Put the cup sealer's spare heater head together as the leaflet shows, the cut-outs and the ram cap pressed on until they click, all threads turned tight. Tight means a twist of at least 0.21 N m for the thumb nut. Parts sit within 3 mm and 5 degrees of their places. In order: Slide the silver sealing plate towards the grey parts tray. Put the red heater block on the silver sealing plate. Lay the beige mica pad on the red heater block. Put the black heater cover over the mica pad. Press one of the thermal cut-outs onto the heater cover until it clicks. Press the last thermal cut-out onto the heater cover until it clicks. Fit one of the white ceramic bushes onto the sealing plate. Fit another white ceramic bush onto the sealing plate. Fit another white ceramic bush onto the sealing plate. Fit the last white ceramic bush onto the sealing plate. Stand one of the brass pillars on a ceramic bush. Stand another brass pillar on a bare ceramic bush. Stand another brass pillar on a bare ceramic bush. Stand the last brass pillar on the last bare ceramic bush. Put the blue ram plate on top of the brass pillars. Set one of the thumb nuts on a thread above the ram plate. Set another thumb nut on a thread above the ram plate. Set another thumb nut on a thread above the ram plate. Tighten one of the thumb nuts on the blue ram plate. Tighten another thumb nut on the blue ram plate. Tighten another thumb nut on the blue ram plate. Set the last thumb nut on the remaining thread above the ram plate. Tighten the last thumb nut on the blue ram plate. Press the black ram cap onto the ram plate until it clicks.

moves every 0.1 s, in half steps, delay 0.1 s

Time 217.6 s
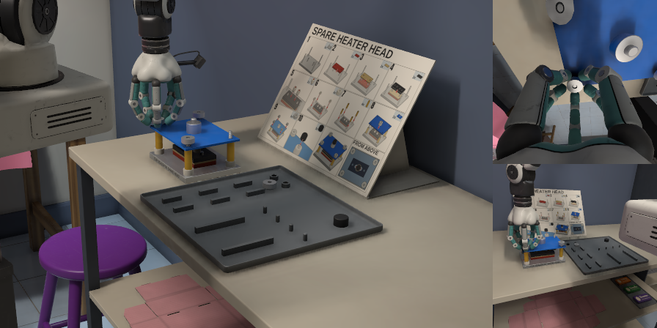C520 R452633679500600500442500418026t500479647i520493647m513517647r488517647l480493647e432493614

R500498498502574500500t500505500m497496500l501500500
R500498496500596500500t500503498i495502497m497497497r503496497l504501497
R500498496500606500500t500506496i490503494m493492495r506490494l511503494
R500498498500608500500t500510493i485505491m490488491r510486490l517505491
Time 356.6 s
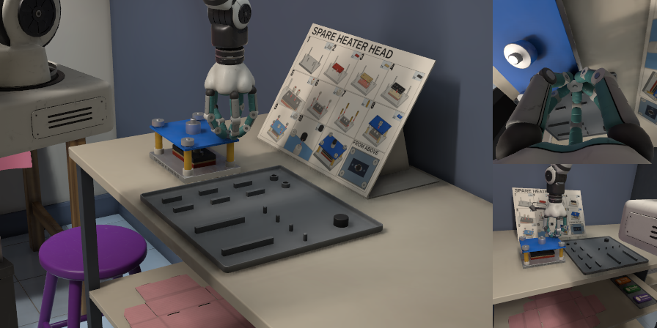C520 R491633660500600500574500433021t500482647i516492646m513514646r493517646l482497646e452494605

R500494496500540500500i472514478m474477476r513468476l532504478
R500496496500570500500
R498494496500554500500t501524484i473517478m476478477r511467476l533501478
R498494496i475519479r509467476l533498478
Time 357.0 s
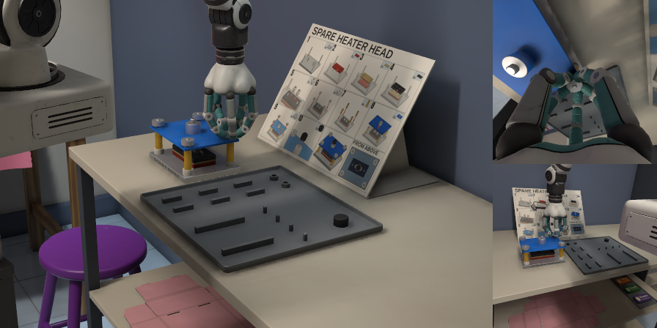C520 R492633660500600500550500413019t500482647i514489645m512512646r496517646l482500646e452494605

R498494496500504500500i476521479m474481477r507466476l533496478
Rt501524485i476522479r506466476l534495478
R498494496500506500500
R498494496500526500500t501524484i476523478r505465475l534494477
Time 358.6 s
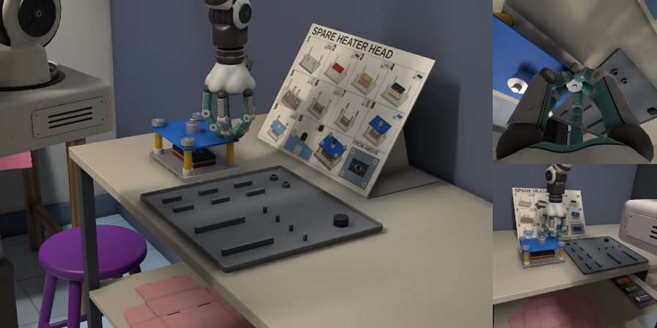C520 R492633660500600500526500403023t500480647i516489647m513514647r495518647l481495647e452493605

Rt500500499i500501499r498500499l499499499
Rt500498499i502501499m500502499r497501499l497498499
Rt500495500i506501500m502505500r493503500l495497500
Rt500495500i507502500m502506500r492503500l496498500
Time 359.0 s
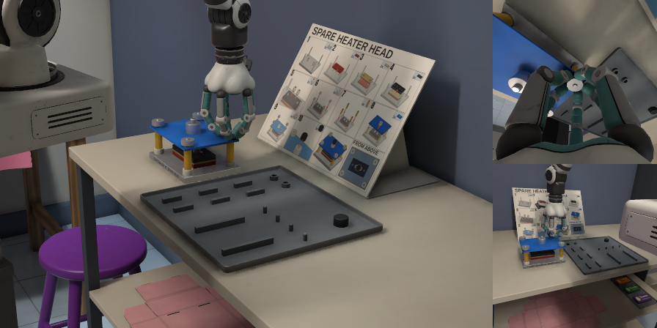C520 R491633660500600500525500403028t500477647i519489646m514516646r491520646l479493646e452493605

R500498498t500497500i506503501m501504501r495501501
R500496498i502502500
R504480494r499499500
R509464483t500501500
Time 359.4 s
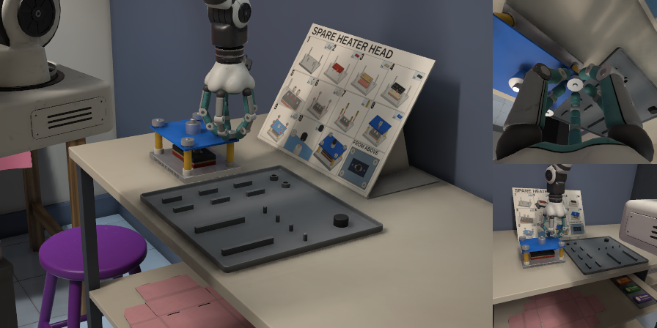C520 R492632660500600500525500403035t500474647i524492646m515520647r486521647l476492646e452493604

R526462460
R542474437
R556488423i500501500
R559498416
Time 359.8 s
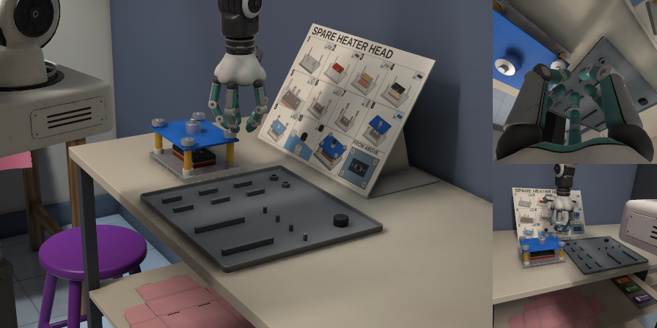C520 R500626648500600500525500403034t500475647i524492646m515520647r486520646l476492646e455488597

R561502416
R559506414
R559510414
R559514416
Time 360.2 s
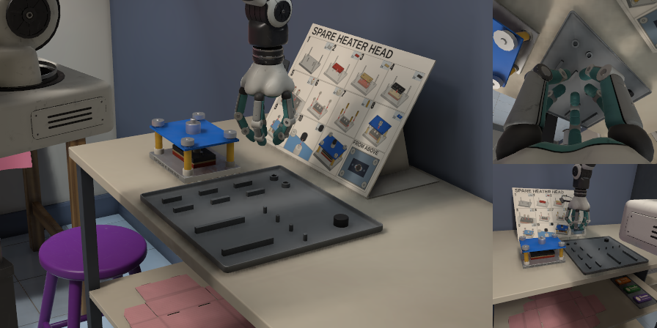C520 R513628631500600500525500403034t500475647i524492646m515520647r486520646l476492646e462488589

R559516416
R559516416
R557518416
R557522418
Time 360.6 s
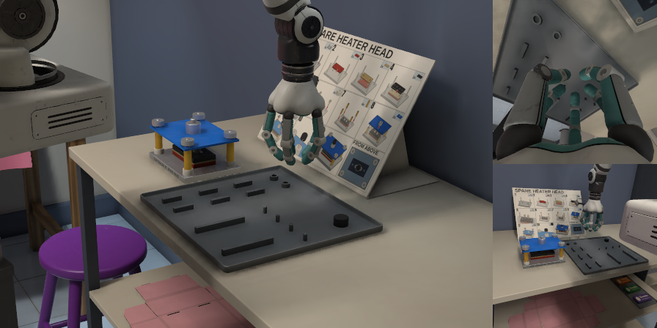C520 R527632613500600500525500403034t500475647i524493646m515520647r486520646l476492646e470490581

R557524418
R555526421
R548526429
R541526441
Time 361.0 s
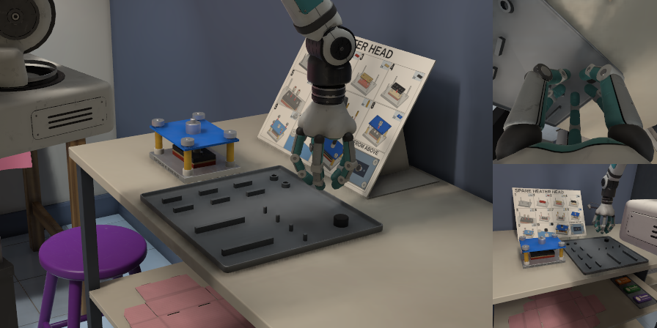C520 R539638597500600500525500403034t500475647i524493646m515520647r486520646l476492646e478496574

R528524458
R517520475
R507510490
R500502496
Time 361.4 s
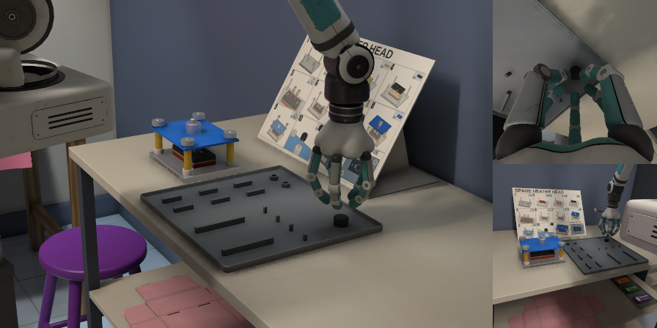C520 R544642591500600500526500403034t500475647i524493646m515520647r486520646l476492646e482500571

hold
hold
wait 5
R498500500
hold
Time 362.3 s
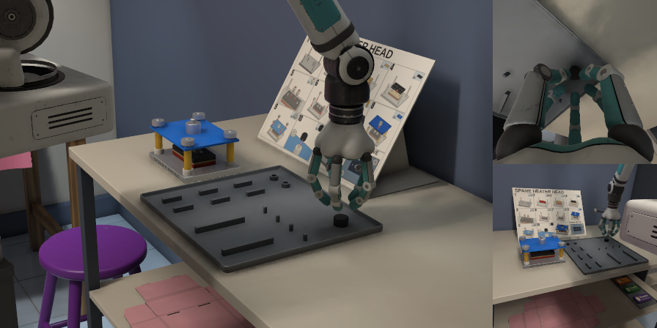C520 R543642591500600500525500403034t500475647i524493646m515520647r486520646l476492646e482500572

R498498500
hold
R498498500
R498500500
R494512498
R492524496
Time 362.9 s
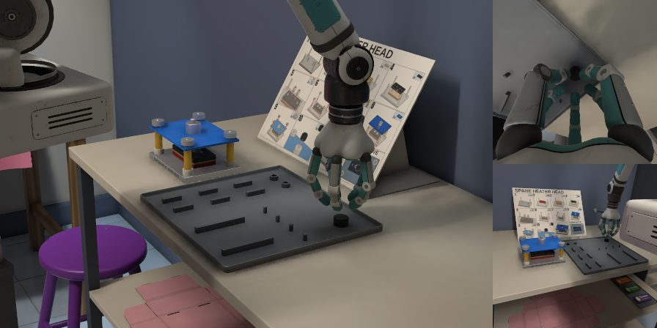C520 R543643592500600500525500403034t500475647i524493646m515520647r486520646l476492646e483501572

R492528496
R496526496
R498524498
R500520498
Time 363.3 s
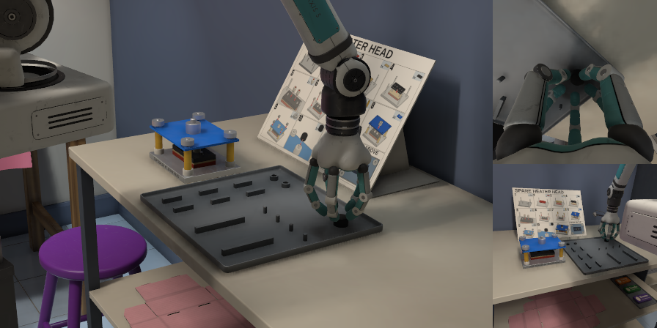C520 R542649591500600500525500403034t500475647i524493646m515520647r486520646l476492646e485504572

R498510500
hold
hold
hold
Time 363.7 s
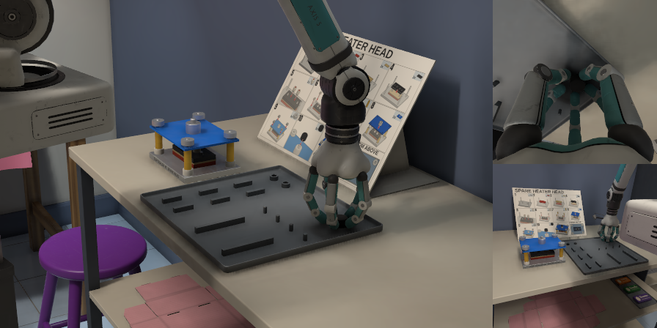C520 R542651591500600500525500403034t500475647i524492646m515520647r486520646l476492646e485505573

R500498498t500502500i499500500m499499500l501500500
Rt500505500i496501501m496496500r502497501l504501501
Rt500508500i493502501m495493500r504494501l507502501
Rt500505500i490503500m496495500r506491500l510503500
Rt500500499i498501499m500499499r503495499l506502499
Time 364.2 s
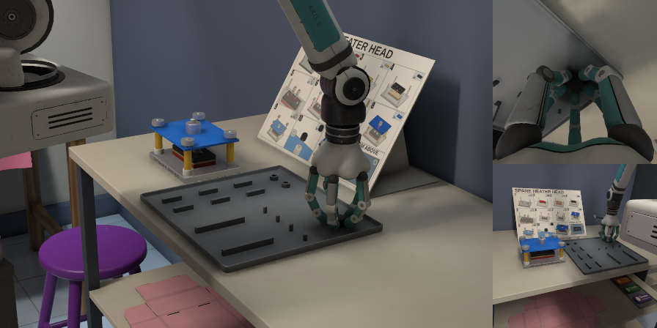C520 R542651591500600500525500403026t500480647i521493648m512517648r488517647l480494647e485505573

Rt500505497i493502496m496493496r504495497l506502497
Rt500515493i480507488m488483489r511485489l517506489
Rt500520490i473509483m484477484r515480484l523508484
hold
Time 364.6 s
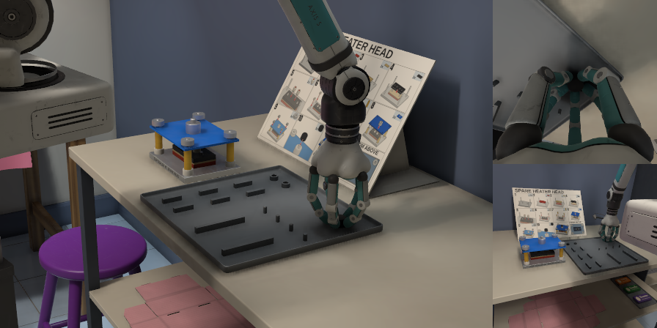C520 R542651591500600500525500403022t500481647i519494647m511517647r489515647l483494647e486505573

R496490500m485477484
R494482504
R485476515m486477484
R472474530
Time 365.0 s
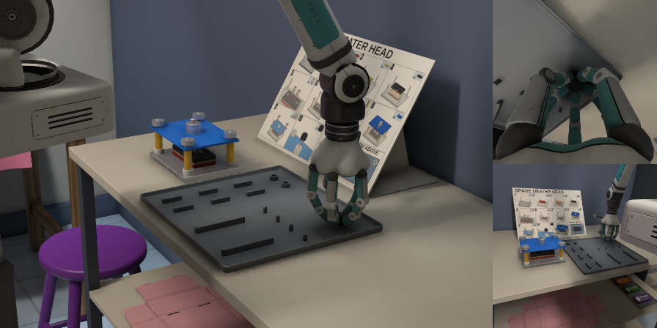C520 R542649592500600500525500403022t500482647i519494647m511517647r489515647l483495646e484503573

R457468547
R444464561
R436462570
R434462574
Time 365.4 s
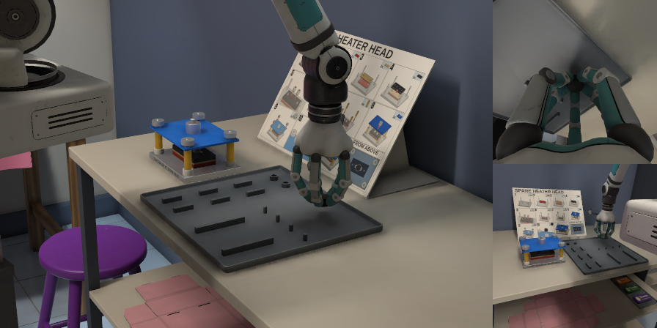C520 R531642603501600500525500403022t500482647i519494647m511517647r489515647l484495646e476495579

R432464574t500520488i471510481m484474481r517478482l525508483
R432464574t500519489i473509482m485475482r516480483l523507484
R432466574t500518489i474509483m486476483r515480484l522507485
R432466576t500520488i472510481m485474481r517479482l524508483
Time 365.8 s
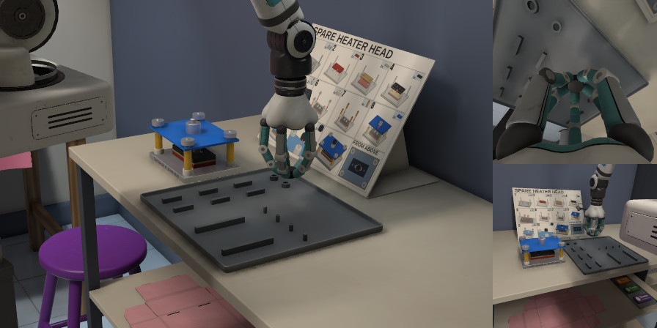C520 R517635619501600500525499403022t500482647i519494647m511517647r490515646l484495646e465489586

R430468576t500519489i473510482m486475482r516480484l523507485
R432468576t500518490i474509483m486476483r515481485l522507486
R432470574t500520489i471510481m485474481r516478483l524507484
R432468574t500519489i472510482r516479483l523507485
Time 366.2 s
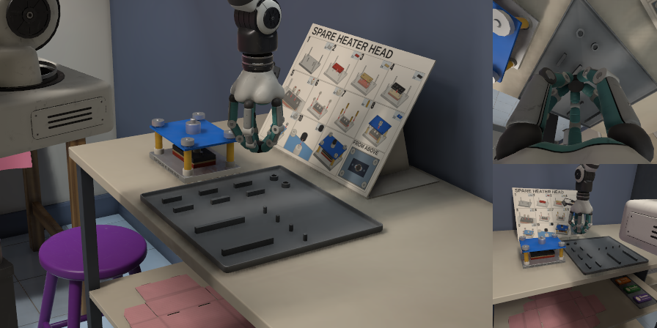C520 R502628635501600500525499403022t500482646i519494647m511516647r490515646l484495646e455485592

R430470574t500520488i472510480r516479482l524508483
R430472576t500518490i474510483m487476484r515481485l521507487
R432474576
R432476576t501519489i473510482m486475482r515480484l522507485
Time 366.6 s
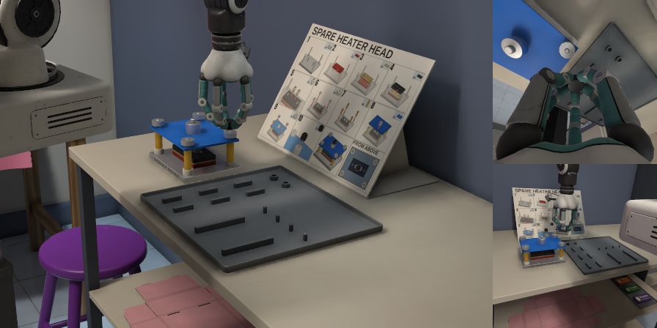C520 R486622652501600500525499403022t500482647i519494647m512516647r490515646l484495646e446483597

R438480568t501518489m486476483r515481485l522507486
R445486559t501518490i474510483l521507487
R459496545t501518490
R472504530t501518490l521506487
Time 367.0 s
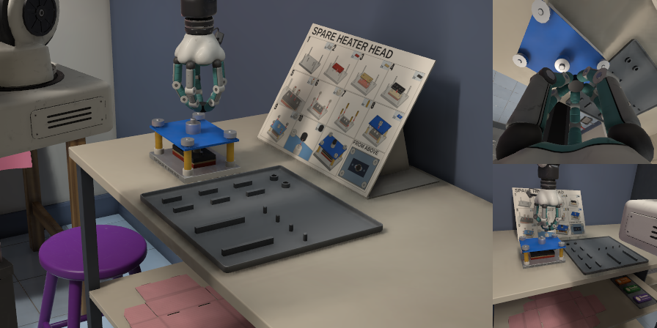C520 R474619666501600500525499403022t500482647i519494647m512516647r490515646l484495646e440484602

R487504513t501518490
Rt501518490
hold
hold
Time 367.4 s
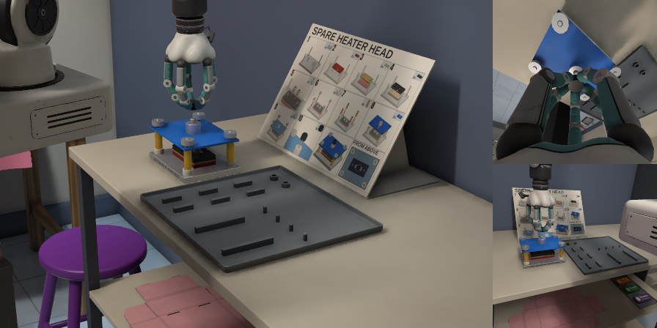C520 R471620669500600500525500403022t500482647i519494647m512516647r490515646l484494646e439485604

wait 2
R500498496
R502498496
R502498496
hold
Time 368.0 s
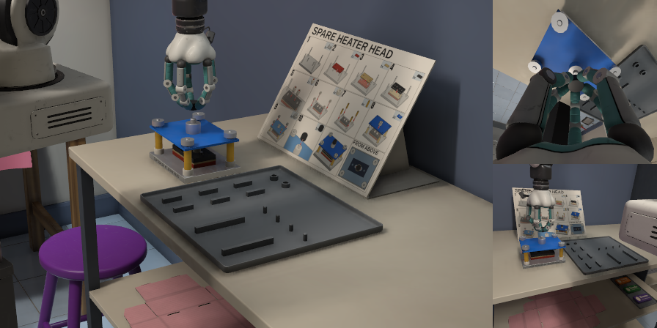C520 R471620669500600500525500403022t500482647i519494647m512516647r490515646l484494646e439485604

hold
hold
Rt501518489i474511482m487475483r514482486l520507487
hold
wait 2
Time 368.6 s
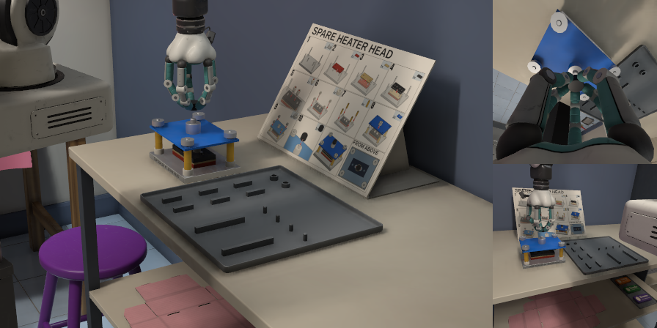C520 R471620669500600500525500403022t500482646i519494647m512516647r490515646l484495646e439485604

R498512496
R498528496
R498528496
R500520498t501518490i473511482l520506488
